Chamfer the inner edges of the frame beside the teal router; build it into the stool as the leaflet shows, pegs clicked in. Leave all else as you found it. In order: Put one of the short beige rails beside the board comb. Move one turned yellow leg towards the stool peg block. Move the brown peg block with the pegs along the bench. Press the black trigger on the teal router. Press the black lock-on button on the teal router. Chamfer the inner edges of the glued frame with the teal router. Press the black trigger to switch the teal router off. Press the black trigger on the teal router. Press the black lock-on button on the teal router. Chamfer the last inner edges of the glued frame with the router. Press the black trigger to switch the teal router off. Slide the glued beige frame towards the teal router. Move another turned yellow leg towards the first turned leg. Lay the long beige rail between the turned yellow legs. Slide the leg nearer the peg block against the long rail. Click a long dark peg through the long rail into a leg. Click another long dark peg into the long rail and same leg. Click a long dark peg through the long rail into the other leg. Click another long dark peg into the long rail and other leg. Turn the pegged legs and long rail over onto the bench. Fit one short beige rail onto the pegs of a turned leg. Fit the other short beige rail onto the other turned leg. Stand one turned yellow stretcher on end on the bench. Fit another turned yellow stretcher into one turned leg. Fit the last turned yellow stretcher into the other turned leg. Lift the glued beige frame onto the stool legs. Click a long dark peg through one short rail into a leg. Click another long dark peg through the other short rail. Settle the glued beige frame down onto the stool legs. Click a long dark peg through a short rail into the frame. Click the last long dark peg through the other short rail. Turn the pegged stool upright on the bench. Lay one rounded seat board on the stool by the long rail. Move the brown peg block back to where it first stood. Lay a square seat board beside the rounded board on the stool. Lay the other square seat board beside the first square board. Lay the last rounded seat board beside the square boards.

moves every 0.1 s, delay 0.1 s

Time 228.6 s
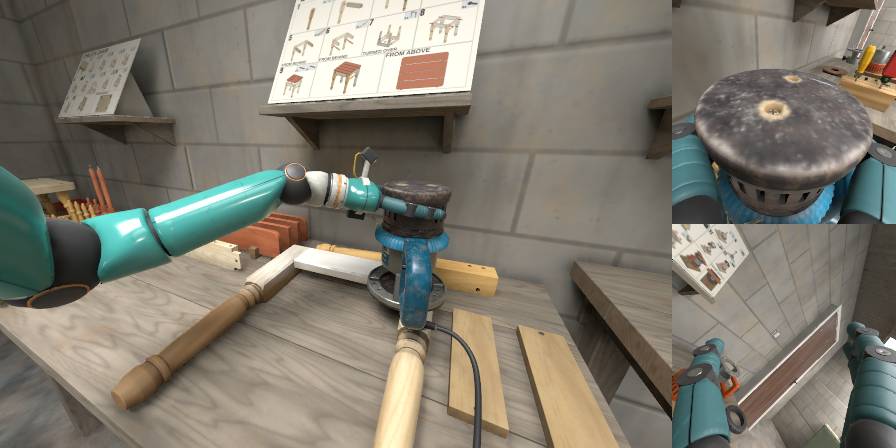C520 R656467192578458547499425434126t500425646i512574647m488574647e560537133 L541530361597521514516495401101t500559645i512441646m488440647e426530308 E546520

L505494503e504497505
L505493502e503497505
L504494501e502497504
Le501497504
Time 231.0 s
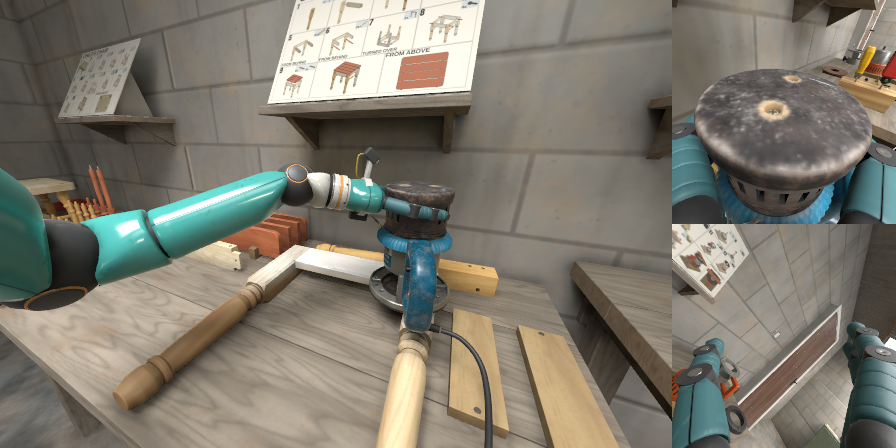C520 R656468192578458547499425434126t500425646i512574647m488574647e560537133 L541530359597521515516495401101t500558645i512441646m488440647e425530307 E546520

L498494493e495498500
L498494492e495498500
L498494492e495497500
L498494493e495497500
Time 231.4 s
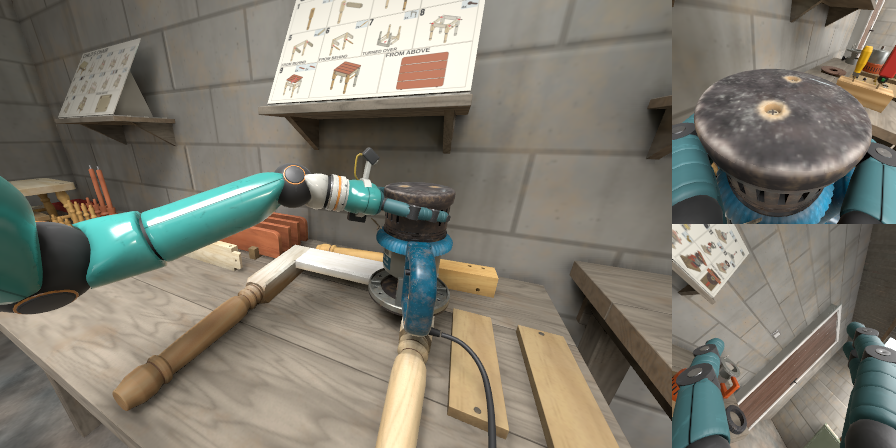C520 R656468192578458547500425434126t500425646i512574647m488574647e560537133 L541530357597521515516495401101t500558645i512441646m488440647e424531306 E546520

L498494493e495498500
L498494492e495499500
L497494492e495498500
L497494493e495498500
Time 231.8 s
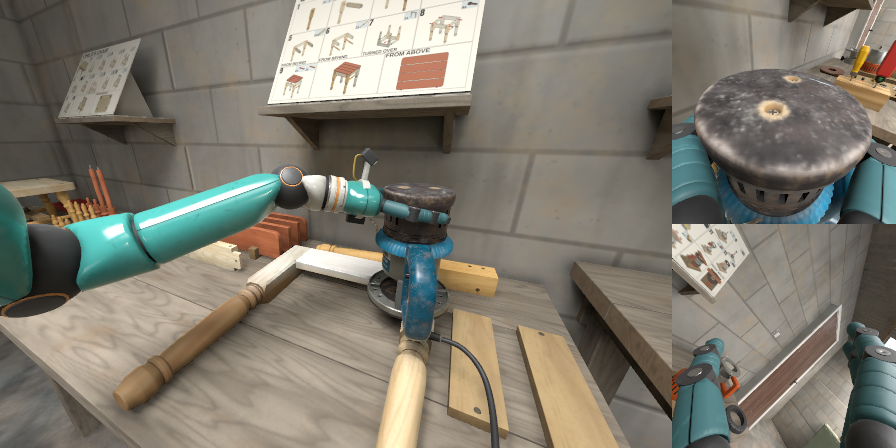C520 R656468192578458547500425434126t500425646i512574647m488574647e560537133 L540530355597520515516495401101t500558645i512441646m488439647e422531305 E546520

L498494494e496498500
L499494495e497498501
Le498498502
Le498498502
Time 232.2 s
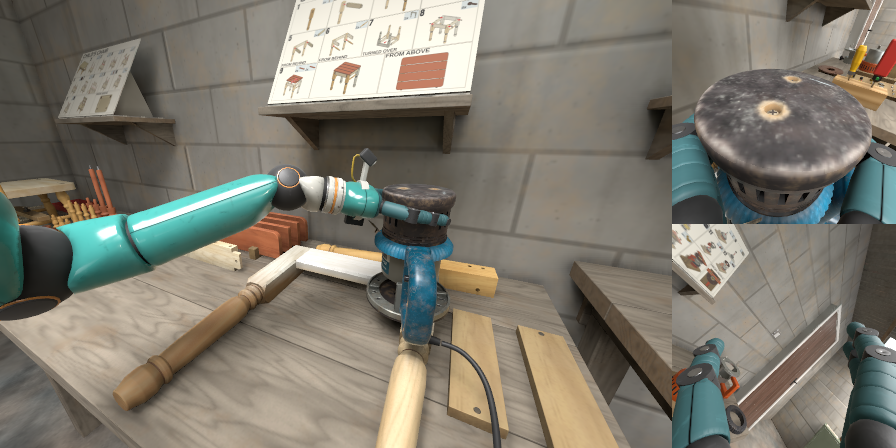C520 R656468192578458547499425434126t500425646i512574647m488574647e560537133 L539530354597520515516495401101t500558645i512441646m488439647e421531304 E546520

Le499498502
Le499498502
Le499498502
Le499497502
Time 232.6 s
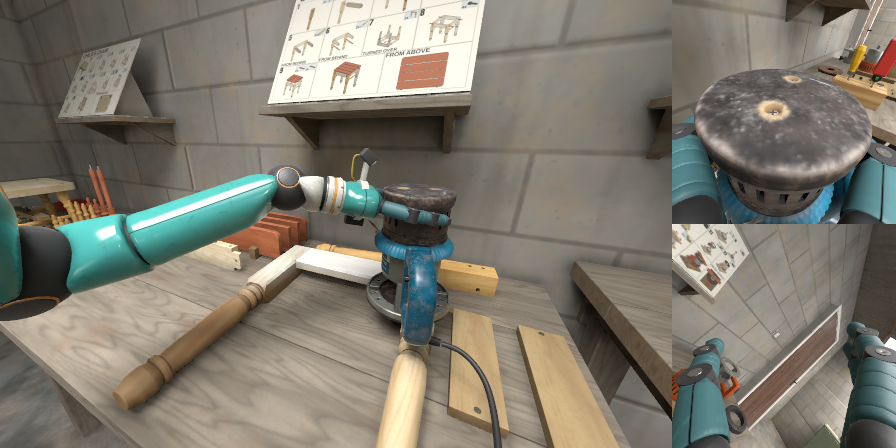C520 R656468192578458547500425434126t500425646i512574647m488574647e560537133 L539530353597521515516495401101t500558645i512441646m488440647e421531304 E546520

Le499497502
Le499498502
Le499498503
Le498498503
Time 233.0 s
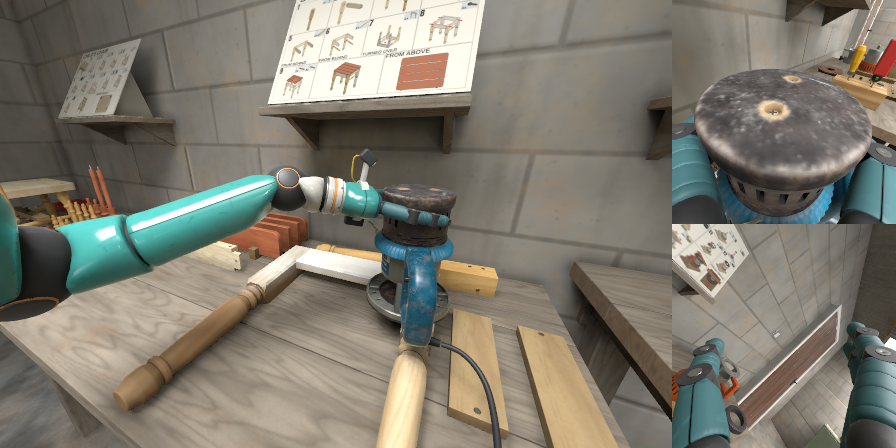C520 R656468192578458547499425434126t500425646i512574647m488574647e560538133 L539530353597520515516495401101t500558645i512441646m488440647e421531304 E546520

L499494498e498498502
L499494497e498498501
L498494495e496498500
L497494493e495498499
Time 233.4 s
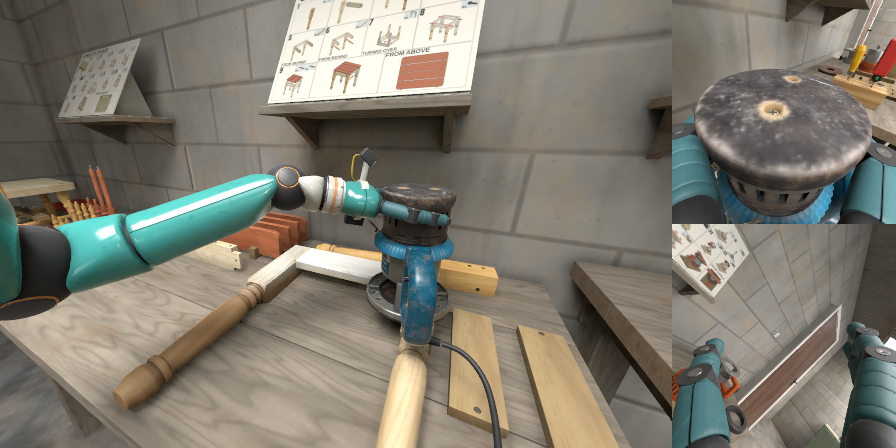C520 R656468192578458547499425434126t500425646i512574647m488574647e560537133 L539530353597521515516495401101t500558645i512441646m488439647e421531304 E546520

L497494492e495498499
L497493492e495499499
L497493493e495499499
L497493493e496499499
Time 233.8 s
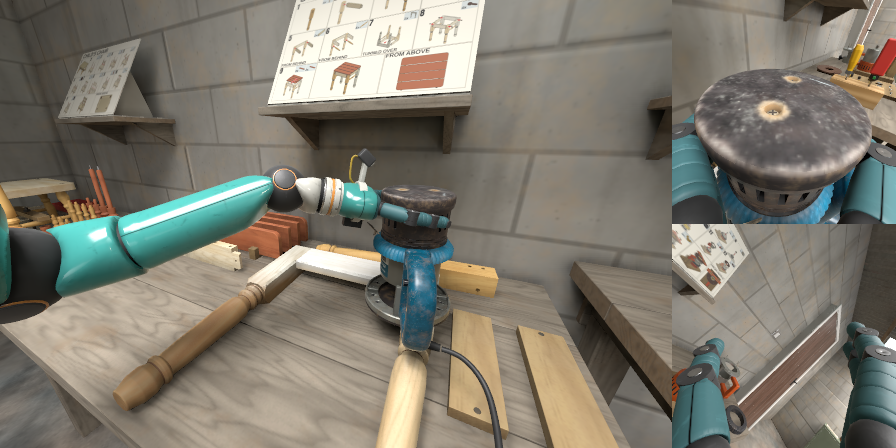C520 R656468192578458547500425434126t500425646i512574647m488574647e560537133 L538530351597521515516495401101t500558645i512441646m488439647e419531303 E546520

L498493493e495498499
L497494493e495498499
L497493492e495499499
L498493493e496499499
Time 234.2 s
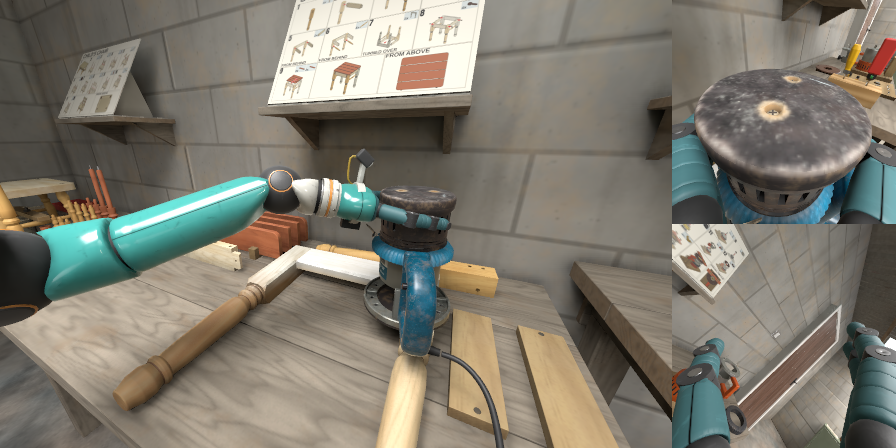C520 R656468192578458547499425434126t500425646i512574647m488574647e560537133 L537530349597521515516495401101t500558645i512441646m488439647e418532302 E546520

L498493493e496499499
L497494493e496499499
L497493493e496499499
L497493492e496499499
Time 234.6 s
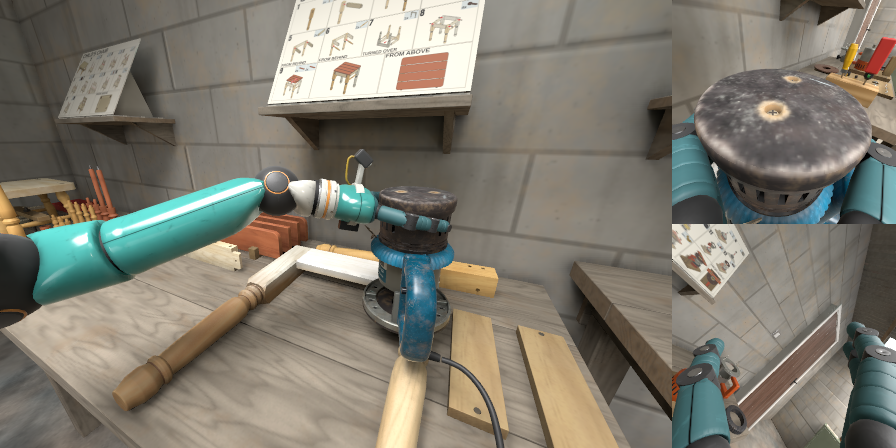C520 R656468192578458547500425434126t500425646i512574647m488574647e560537133 L536530347597521515516495401101t500558645i512441646m488439647e416532301 E546520

L498493492e496499499
L498493493e496499499
L497493493e496499499
L497493493e496500498
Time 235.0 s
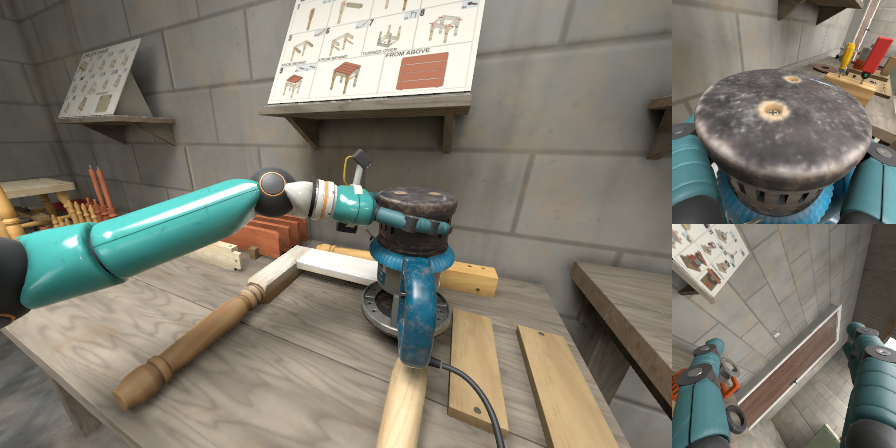C520 R656468192578458547500425434126t500425646i512574647m488574647e560537133 L536530344597521515516495401101t500558645i512441646m488439647e415532299 E546520

L498493493e497500498
L498493493e496500498
L497493493e496499498
L497493493e496499498
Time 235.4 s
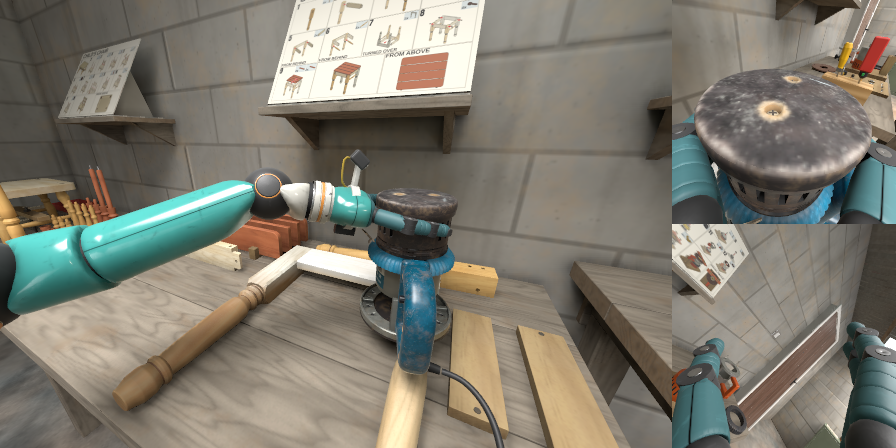C520 R656468192578458547499425434126t500425646i512574647m488574647e560537133 L535530342597521515516495401101t500558645i512441646m488439647e414532298 E546520

L498493492e496500499
L498493492e497500499
L497493493e497500498
L497493493e497499498
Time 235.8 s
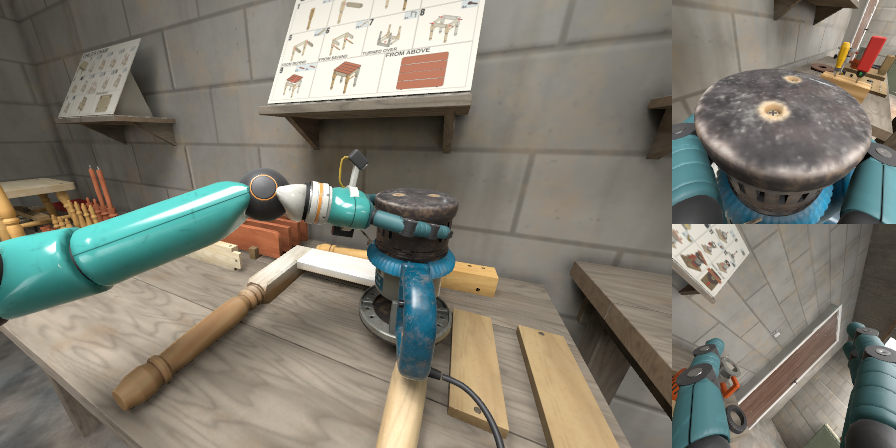C520 R656468192578458547500425434126t500425646i512574647m488574647e560537133 L534529340597520515516496401101t500558645i512441646m488439647e413533297 E546520

L497493493e497500498
L497493493e497500498
L497493493e497500498
L498493492e497500498
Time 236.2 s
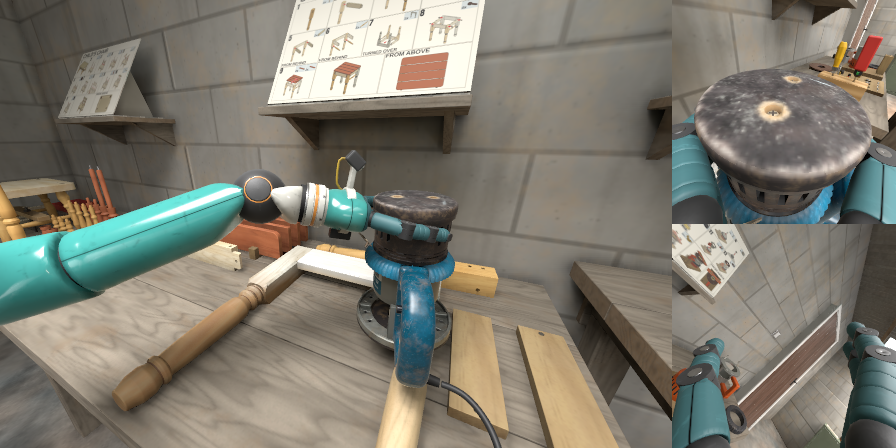C520 R656468192578458547500425434126t500425646i512574647m488574647e560537133 L533530338597521515516496401101t500558645i512441646m488439647e412533295 E546520

L498493493e497500499
L498493494e498500499
Le499500500
L499493497
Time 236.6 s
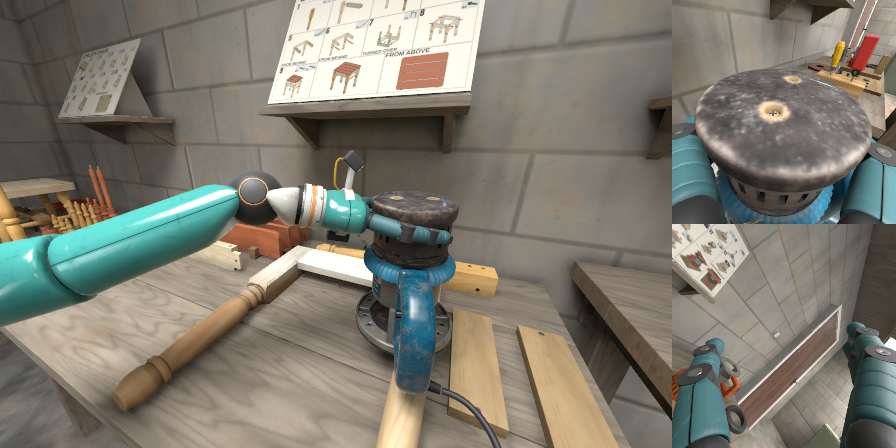C520 R656468192578458547500425434126t500425646i512574647m488574647e560537133 L532530336597520515516495401101t500558645i512441646m488439647e411533294 E546520

hold
hold
hold
hold
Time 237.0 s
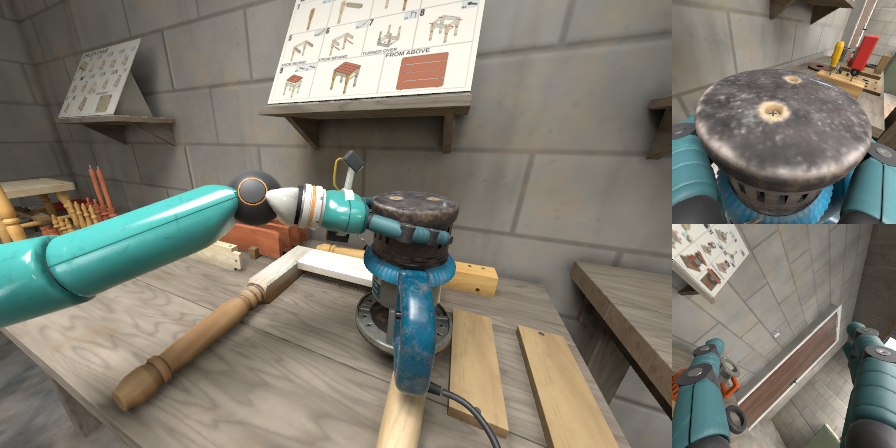C520 R656468192578458547500425434126t500425646i512574647m488574647e560537133 L532530336597521515516495401101t500558645i512441646m488439647e411533293 E546520

hold
hold
L498492498
L498490499
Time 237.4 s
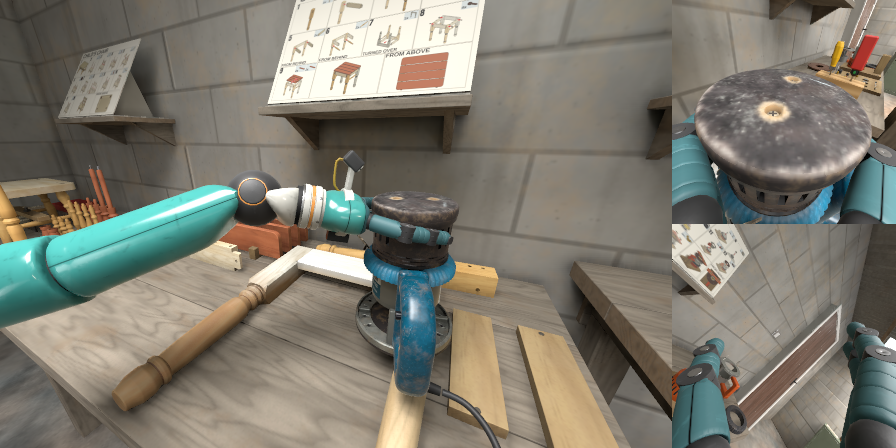C520 R656468192578458547500425434126t500425646i512574647m488574647e560537133 L532530336597521515516495401101t500558645i512441646m488439647e411534293 E546520

L497489500
L496487500
L496486500
L497486500
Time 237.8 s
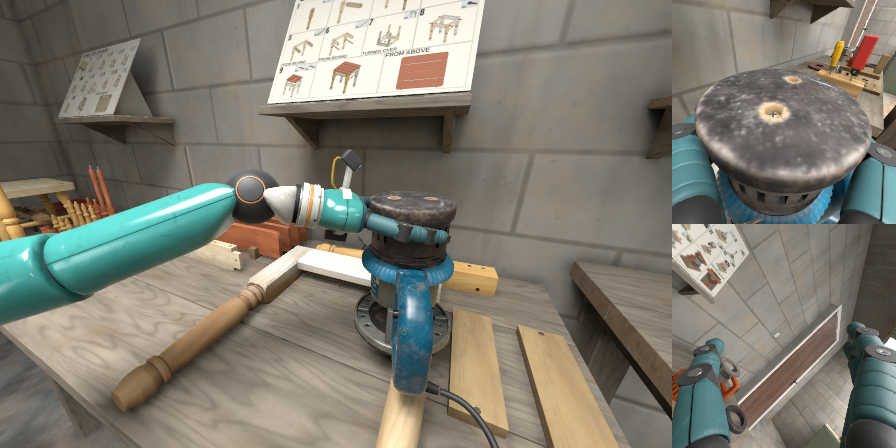C520 R656468192578458547500425434126t500425646i512574647m488574647e560537133 L531529336597521515516495401101t500558645i512441646m488440647e410533293 E546520

L498487500
hold
L499489499
hold
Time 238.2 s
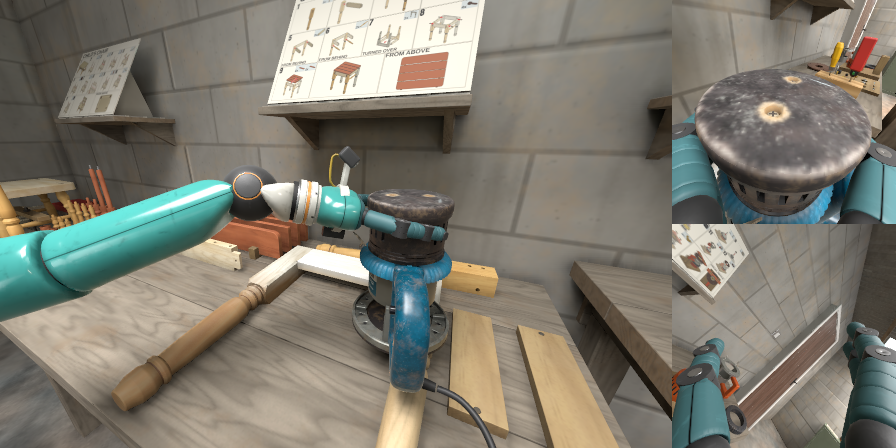C520 R656468192578458547499425434126t500425646i512574647m488574647e560537133 L531528336597521514516494401101t500558645i512441646m488440647e409532294 E546520

hold
hold
hold
L499490499
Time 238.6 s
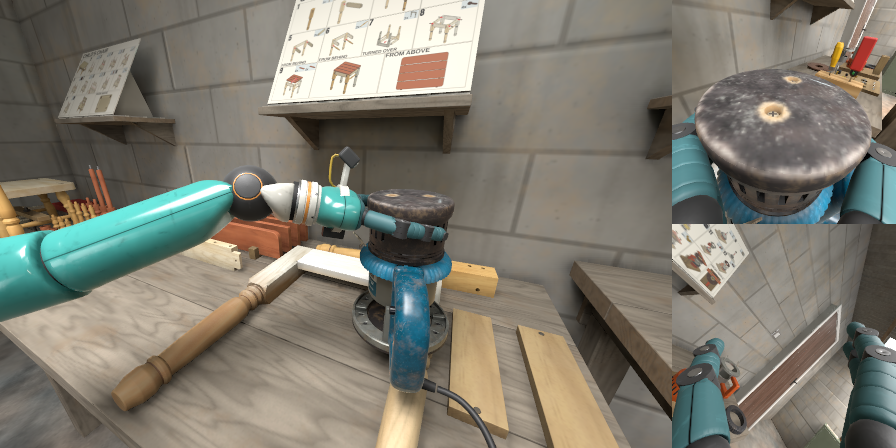C520 R656468192578458547499425434126t500425646i512574647m488574647e560537133 L531529336597521514516494401101t500558645i512441646m488440647e409533294 E546520

hold
hold
hold
hold
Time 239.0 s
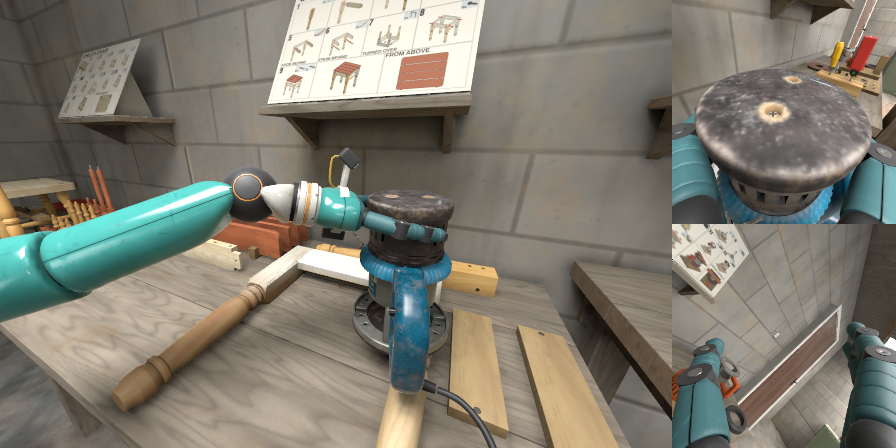C520 R656468192578458547500425434126t500425646i512574647m488574647e560537133 L531529336597521514516494401101t500558645i512441646m488440647e409533294 E546520

hold
hold
hold
L499487499
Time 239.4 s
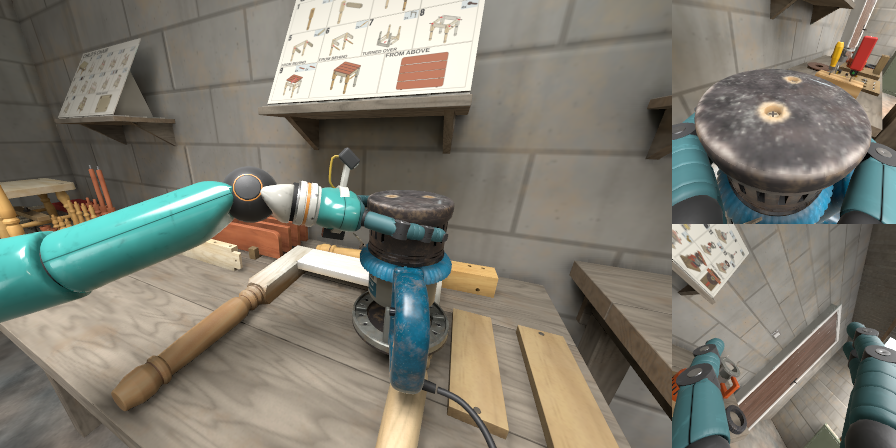C520 R656468192578458547500425434126t500425646i512574647m488574647e560537133 L531529336597521514516494401101t500558645i512441646m488440647e409533294 E546520

L499486499
L499484499
L499483499
L499482499
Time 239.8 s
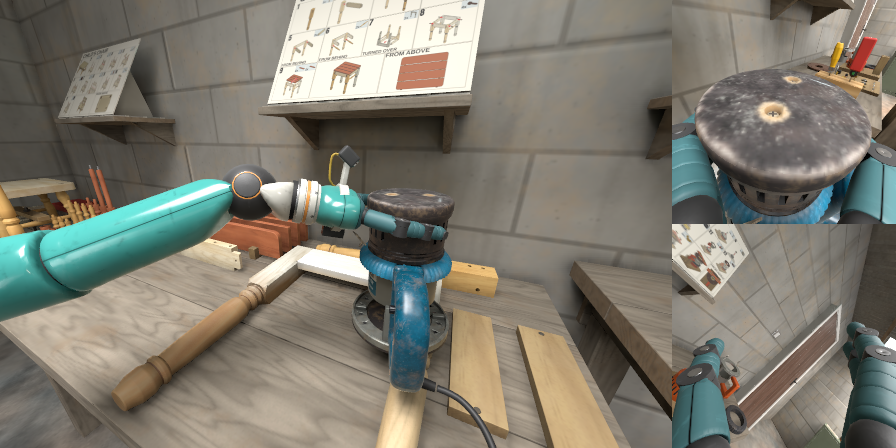C520 R656468192578458547500425434126t500425646i512574647m488574647e560537133 L531528336597521514516494401101t500558645i512441646m488440647e409532294 E546520

L499482499
L500482499
L500482499
L499482500
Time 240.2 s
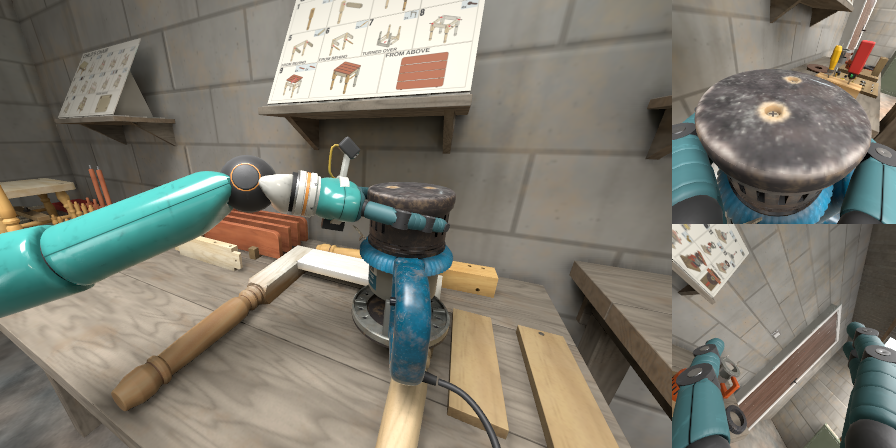C520 R656468192578458547500425434126t500425646i512574647m488574647e560537133 L531525336597521514516494401101t500558645i512441646m488440647e410532295 E546520

L499482500
L499482499
L499482499
L499482499
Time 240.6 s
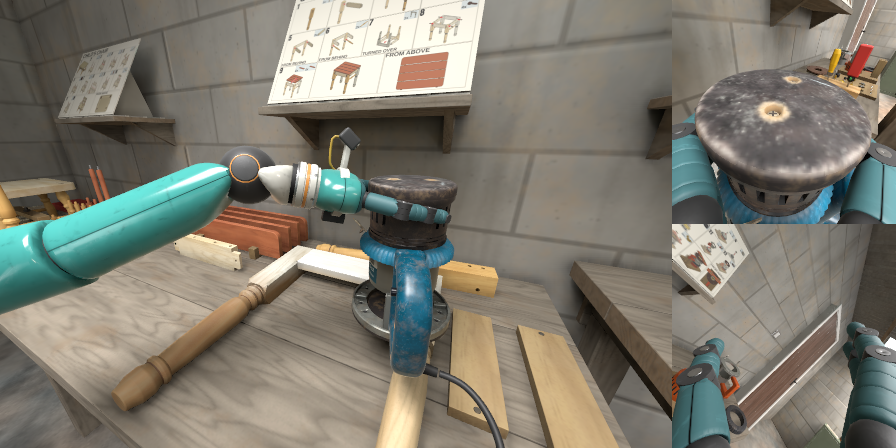C520 R656468192578458547500425434126t500425646i512574647m488574647e560537133 L531522336597521514516494401101t500558645i512441646m488440647e410532296 E546520

L499482499
L499482499
L499482499
L499482499
